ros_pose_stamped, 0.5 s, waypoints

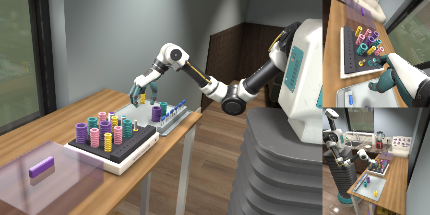R 507 -287 139, 1 0 -100, 86 51 0, 53, tips 15 13 124, 24 81 125, 6 81 125, -10 40 66, -21 39 59. Base. Camera 352 795 601, 7 -91 -40, -99 -11 7
pose: {position: {x: 0.5074, y: -0.2872, z: 0.1390}, orientation: {x: 0.493, y: 0.870, z: 0.000, w: 0.003}}
gripper: {position: 0.0533}
thumb: {thumb_x: 0.0148, thumb_y: 0.0129, thumb_z: 0.1244}
index: {index_x: 0.0240, index_y: 0.0813, index_z: 0.1250}
middle: {middle_x: 0.0062, middle_y: 0.0810, middle_z: 0.1254}
ring: {ring_x: -0.0099, ring_y: 0.0399, ring_z: 0.0658}
little: {little_x: -0.0212, little_y: 0.0388, little_z: 0.0594}
base: {forward: 0.0000, left: 0.0000, turn_left: 0.000}

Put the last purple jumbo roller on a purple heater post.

pose: {position: {x: 0.4670, y: -0.4140, z: 0.0904}, orientation: {x: 0.470, y: 0.882, z: 0.001, w: 0.001}}
gripper: {position: 0.0536}
thumb: {thumb_x: 0.0150, thumb_y: 0.0128, thumb_z: 0.1244}
index: {index_x: 0.0240, index_y: 0.0815, index_z: 0.1250}
middle: {middle_x: 0.0062, middle_y: 0.0817, middle_z: 0.1254}
ring: {ring_x: -0.0099, ring_y: 0.0398, ring_z: 0.0657}
little: {little_x: -0.0209, little_y: 0.0389, little_z: 0.0595}
base: {forward: 0.0000, left: 0.0001, turn_left: 0.000}
